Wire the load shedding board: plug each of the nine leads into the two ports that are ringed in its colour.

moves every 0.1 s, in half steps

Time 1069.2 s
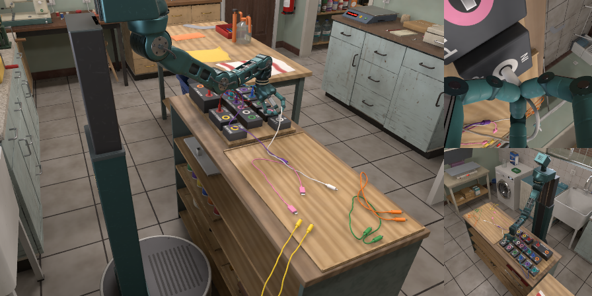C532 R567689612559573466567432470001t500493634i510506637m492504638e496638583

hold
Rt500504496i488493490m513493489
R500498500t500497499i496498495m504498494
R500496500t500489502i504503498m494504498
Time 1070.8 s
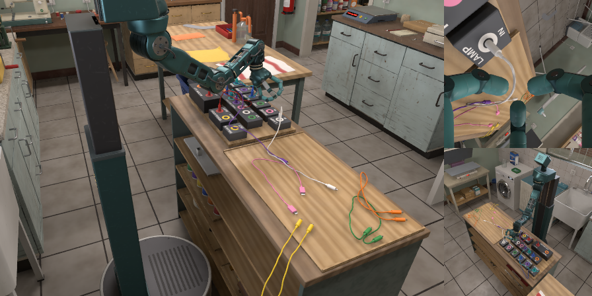C532 R562671615562568461557427463024t500480636i518510637m482510637e492639586

hold
R501502498
hold
R499488497502506494500t500498500i502501500m498501500
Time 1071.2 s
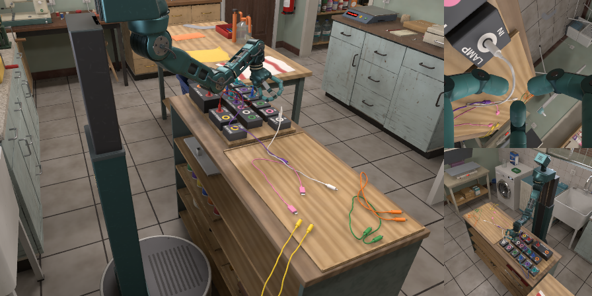C532 R562671615563568461556426463024t500480636i518510637m482510637e492639586

R500466496506516485500
R498462478511526478500
R496472449518534475500
R495486423526538476500
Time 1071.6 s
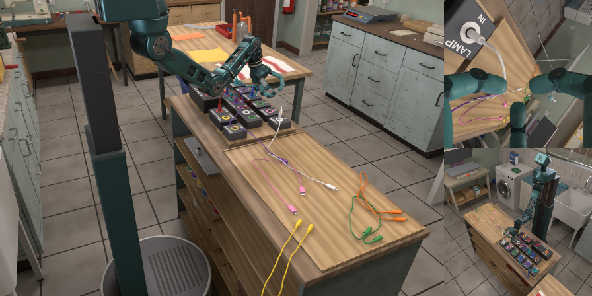C532 R562664609564562455537424447028t500478636i519511637m481511637e489644584

R494494405535534477500
R493498396538526480500
R494500395541518484500
R492502394539512487500
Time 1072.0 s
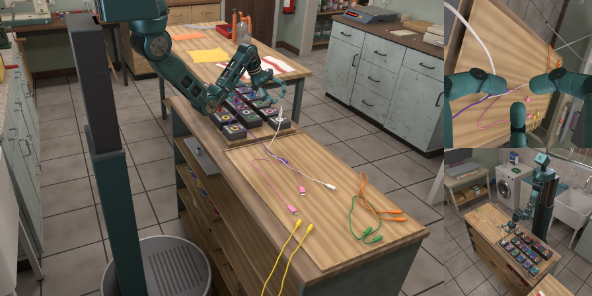C532 R560664588565565460514439422028t500478636i520511637m481511637e484657567

R490506393534508490500
R493518396529508496500
R494534403525508503500
R496552415522508511500
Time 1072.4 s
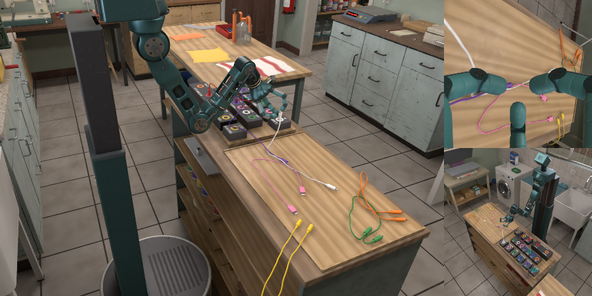C532 R558668566565571473507459409028t500478636i520511637m481511637e478665550

R496570428519506518500
R500584440515506523500
R501592449513508527500
R505582459512506524500
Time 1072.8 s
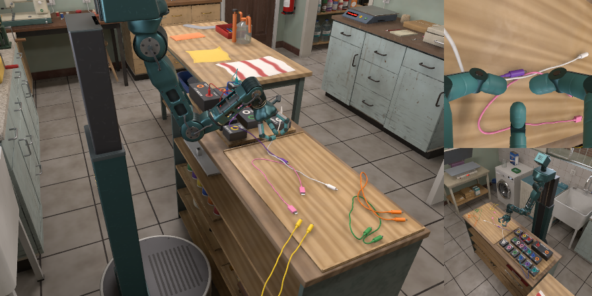C532 R558686552551584480507472404028t500478636i520511637m481511637e474668541

R511566472510504519500
R512542485504502512500
R506518496
hold
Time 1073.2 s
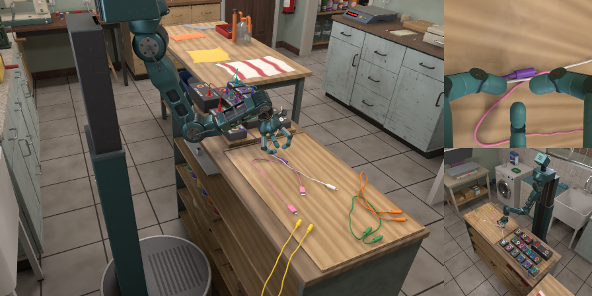C532 R559696548542589483508477403028t500478636i520511637m481511637e476667539

R498498499500500500500
hold
hold
R503504499500522500500
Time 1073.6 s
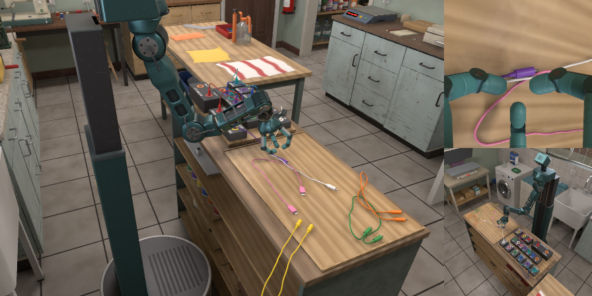C532 R559696548542589483508477403028t500478636i520511637m481511637e476667539

R505510498500542500500
R504512495500548500500
R504510495500548500500
R504510495500550500500
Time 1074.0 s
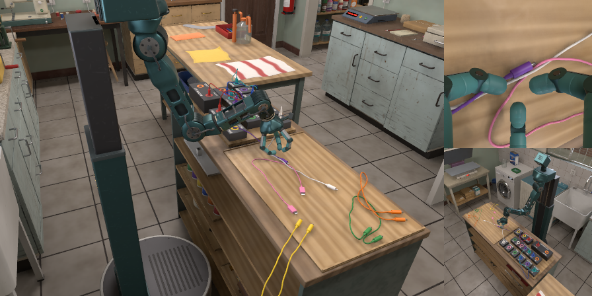C532 R560698546534589471480477405028t500478636i520511637m481511637e476667541

R507510494501548498500
R507510494501548498500
R505510493500550500500
R505508493498550499500
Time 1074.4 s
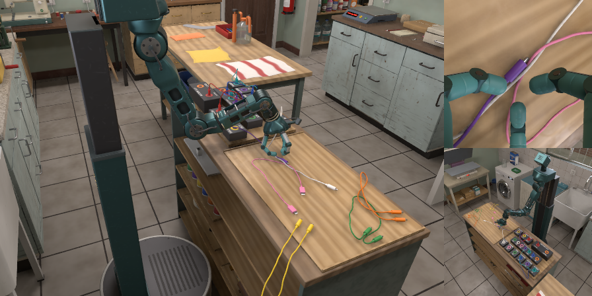C532 R561700544520590460442478422028t500478636i520511637m481511637e478666543

R506510496498544499500
R503520497500526500500
R501526496
R499524497500502500500
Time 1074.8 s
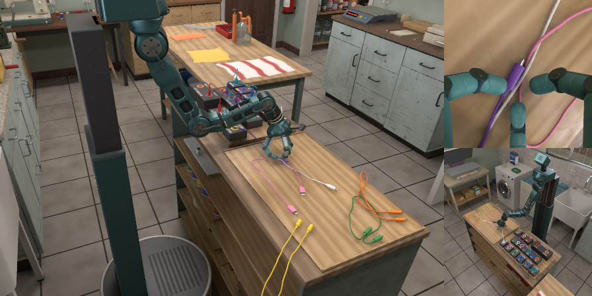C532 R561704543511589456427477436028t500478636i520511637m481511637e479665545

R498516499t500503500i497498500m503498500
Rt500506500i495497500m505497500
R500502500
Rt500504500i495497500m504497500
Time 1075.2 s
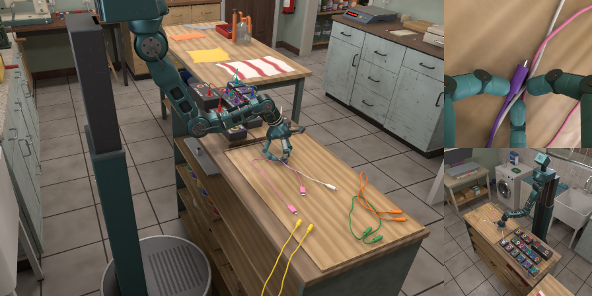C532 R561706543511589456427477436020t500482637i516509637m484509637e479665545

Rt500498500i495497500m505497500
Ri495497500
Ri499500499m505497499
Rm505497499
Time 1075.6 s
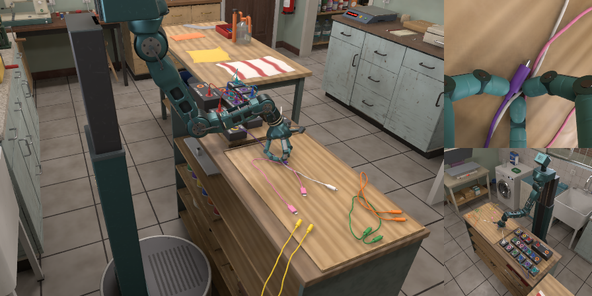C532 R561706543511589456427477436015t500481636i512507638m488507637e479665545

Rm505497499
Rm505497500
Rm505497500
Rm505497500
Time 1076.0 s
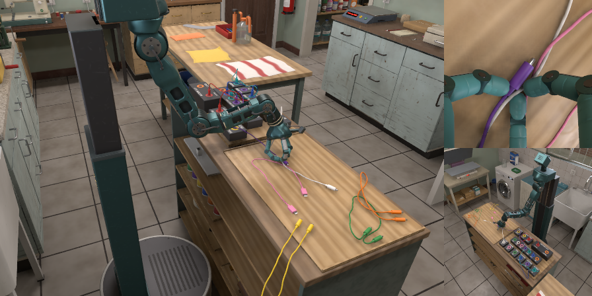C532 R561706543511589456427477436013t500481636i514508637m492504637e479665545

Rm505497499
Rm506497499
Rt500502500i498499499m503499498
Rt500504498i495497497m504497495
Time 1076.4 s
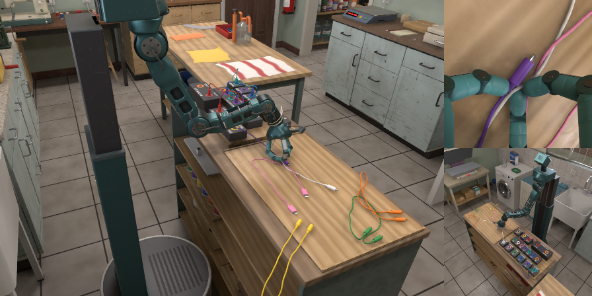C532 R561706543511589456427477436010t500480636i514508636m496502638e479665545

Rt500505498i495497497m504497495
hold
hold
Ri496498498
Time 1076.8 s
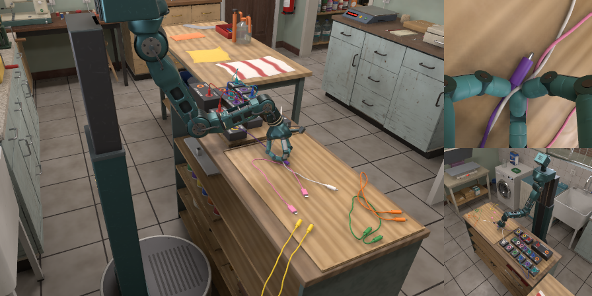C532 R561706543511589456427477436007t500482636i512507636m497502635e479665545

hold
R500496500t500504498i495497497m504498497
R500492500
R500488500
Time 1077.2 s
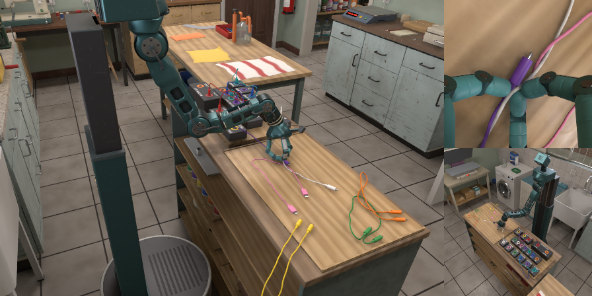C532 R561706543510589456427477436006t500482636i511506636m497502635e479665545

R500484500m505497497
R500478500t500505498
R500474500
R500468500i496498498
